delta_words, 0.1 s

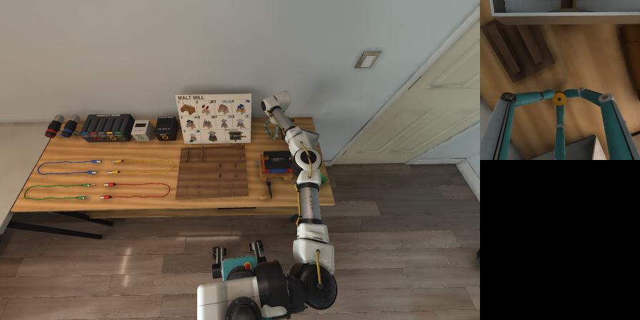R 204 944 680, 0 100 0, -80 0 -60, 19, tips 0 -17 199, 13 7 199, -13 8 199. Base. Camera 978, 0 88 47, 100 0 0

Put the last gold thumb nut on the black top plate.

R up 7 near 1 ccw 2 close 15t500514496i481490493m519488492 B500500500
